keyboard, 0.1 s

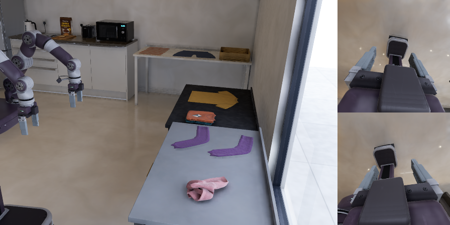R -654 661 1403, 0 100 0, -11 0 -99, 94. L -517 642 1734, 0 100 0, -11 0 -99, 94. Base. Camera 1723, 1 37 93, 100 -4 0

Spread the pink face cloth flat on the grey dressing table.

B 7 -2 0.0
